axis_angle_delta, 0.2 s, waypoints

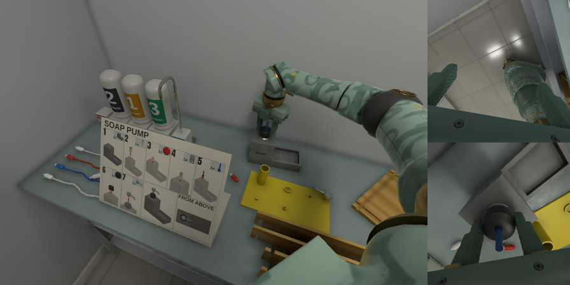R 497 -473 147, -1 0 -100, -95 -32 1, 43. L 471 392 360, 0 0 -100, 0 -100 0, 110. Base. Camera 103 -39 654, 61 -34 -72, -49 -87 0

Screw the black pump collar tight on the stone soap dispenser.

right position: 0.0 0.1 0.0; rotation: 0.07 -0.14 -0.99 0.9; gripper: 3.0
left position: 0.0 0.0 0.0
base: 0.0 0.0 0.0
